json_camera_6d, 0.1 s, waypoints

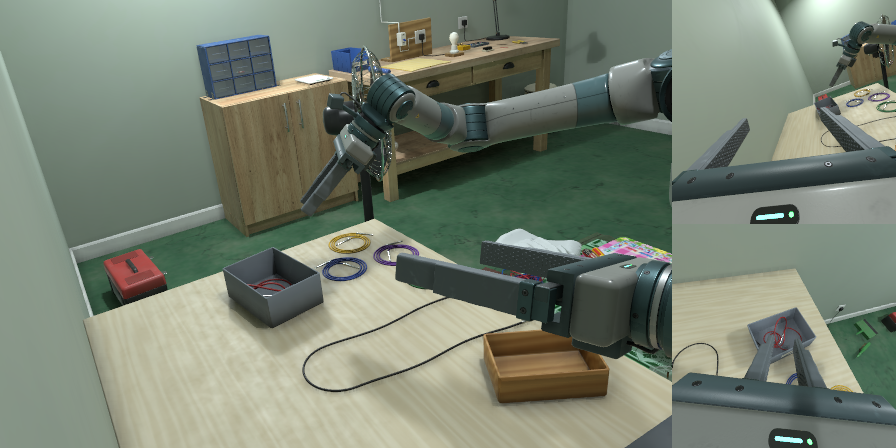R -54 -40 1121, -60 75 28, -8 -41 91, 34. L 113 35 539, -70 -14 70, 71 -5 70, 128. Camera 622, -11 -90 -41
{"right": {"position": [-0.054, -0.040, 1.121], "rotation": [-0.794, -0.526, -0.306, -0.083, -0.406, 0.910], "gripper": 0.034}, "left": {"position": [0.113, 0.035, 0.539], "rotation": [0.059, -0.989, -0.137, 0.710, -0.055, 0.702], "gripper": 0.128}}

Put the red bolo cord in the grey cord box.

{"done": true}
